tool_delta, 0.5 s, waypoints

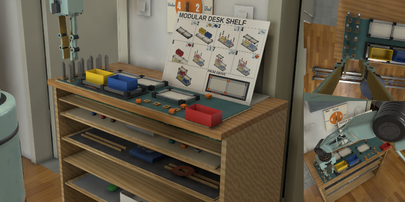R -334 431 1899, 1 100 -1, 73 -1 -69, 39. Camera 558, 0 32 95, 100 1 0

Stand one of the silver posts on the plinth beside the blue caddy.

R499495508501500500482
